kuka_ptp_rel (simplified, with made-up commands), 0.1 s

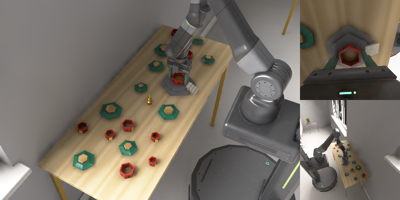R joints 7 53 102 -1 25 85, 470 -116 746, 0 0 -100, -100 2 0, 74. Torso joints 441. Base. Camera 59 966 1852, 31 -60 -74, -89 -47 0

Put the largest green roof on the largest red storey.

PTP_REL {A1 0.00, A2 -0.71, A3 0.09, A4 0.01, A5 0.62, A6 -0.02}
